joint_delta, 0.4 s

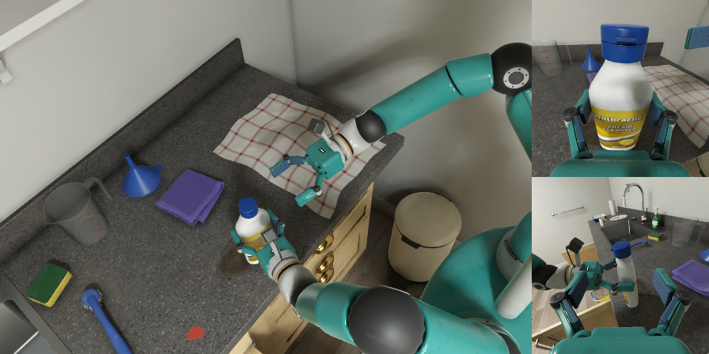R joints -23 35 102 100 41 52, 539 160 237, 30 94 -16, 93 -32 -15, 96. L joints 18 19 132 140 53 -1, 577 238 152, 94 -31 -15, -31 -95 0, 78. Torso joints 546. Camera 136 543 999, 47 -40 -79, -75 -65 -12

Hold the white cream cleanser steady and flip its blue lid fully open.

R482579413505484504500 L499499501500501499489
